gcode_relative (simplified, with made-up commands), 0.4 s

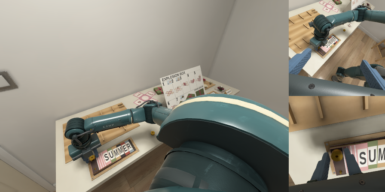R 436 -125 36, 0 0 -100, -29 -96 0, 33. L 345 49 337, 3 -79 -61, -98 -15 14, 110. Base. Camera 83 -70 570, 50 -65 -57, -79 -61 0

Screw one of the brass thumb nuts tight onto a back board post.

T1 G91 G1 X0.0 Y0.0 Z0.0 A0.0 B0.0 C-0.6 S11.5
